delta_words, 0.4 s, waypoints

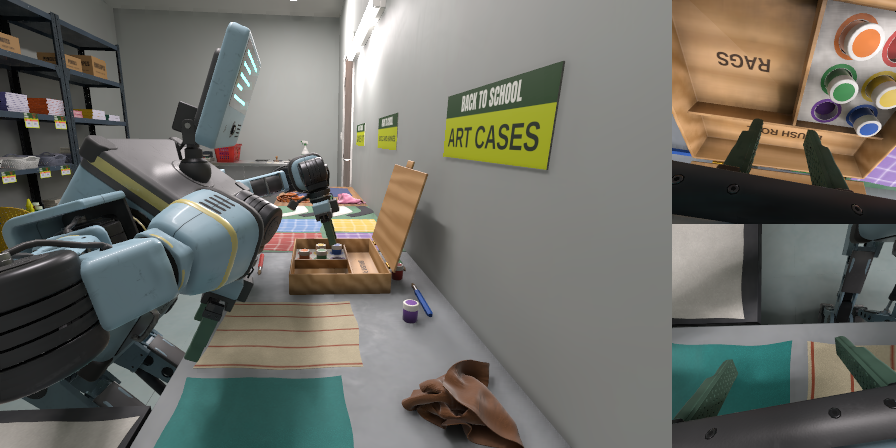R -219 308 513, -43 89 -13, -26 1 97, 110. L -6 288 1013, 29 96 1, 2 -1 100, 47. Base. Camera 398, 0 23 97, 100 -2 0

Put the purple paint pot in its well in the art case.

R right 0 L right 75 near 142 tipnear 1 cw 10 B500500500
